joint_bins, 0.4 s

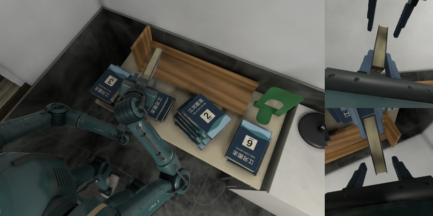R joints 48 21 -31 123 31 -97 48, 518 -91 1108, 74 30 -60, -17 95 27, 62. L joints 44 2 -90 79 -82 -87 -95, 499 -72 1031, 81 -2 59, 17 -95 -26, 28. Torso joints 418. Base. Camera 262 -346 1695, 30 23 -92, 48 -88 -7

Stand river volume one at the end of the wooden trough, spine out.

130 149 122 147 135 124 106 143 128 128 128 128 128 128 128 1 128 128 128 128
